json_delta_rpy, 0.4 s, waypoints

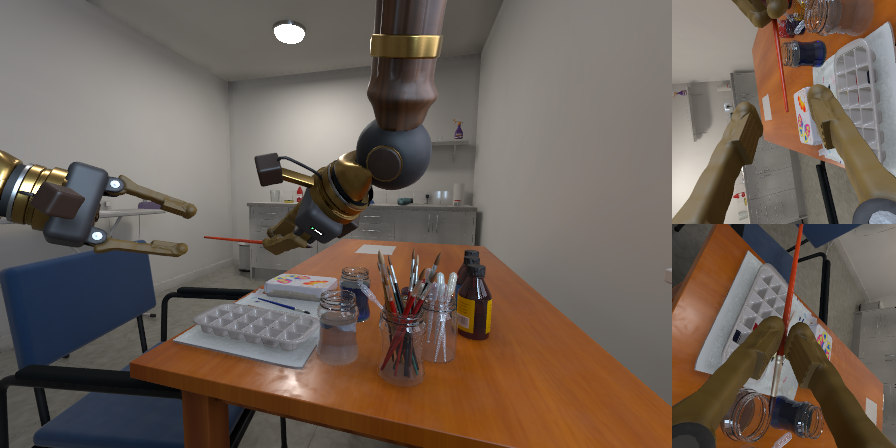R 567 -169 220, 81 31 -50, 59 -49 64, 3. L 612 -47 236, 14 -94 -32, -36 25 -90, 38. Camera 169 -44 287, 87 -48 -11, -48 -88 1

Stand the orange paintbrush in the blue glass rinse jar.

{"right": {"position": {"x": -3.9, "y": 2.2, "z": 0.6}, "rotation": {"roll": 0.1, "pitch": 0.1, "yaw": 0.8}, "grip": 0.00}, "left": {"position": {"x": 0.9, "y": -4.5, "z": -0.3}, "rotation": {"roll": -1.0, "pitch": -0.1, "yaw": 0.5}}}
